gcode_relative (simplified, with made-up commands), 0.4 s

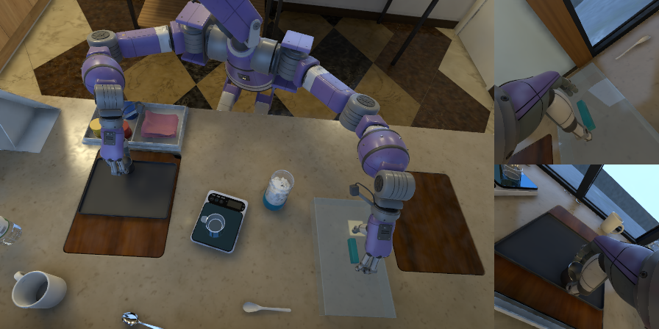R 609 -231 891, 0 0 -100, 96 26 0, 42, tips 15 18 124, 24 74 125, 6 76 125, -10 40 66. L 662 526 950, 0 0 -100, -97 -26 0, 88, tips 15 5 124, 24 -98 126, 7 -98 125, -10 -40 66. Base. Camera 944 215 1697, -50 -7 -86, -29 95 9

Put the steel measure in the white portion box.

T1 G91 G1 X0.0 Y0.0 Z9.0 A0.0 B0.0 C0.0 S24.6
T1 M100 (thumb) 0.9 12.5 -2.4
T1 M100 (index) -0.9 -4.9 -1.3
T1 M100 (middle) 0.0 -4.4 -1.4
T1 M100 (ring) 0.0 -0.1 -3.0
T2 G91 G1 X0.0 Y0.0 Z0.0 A0.0 B0.0 C0.0 S87.6
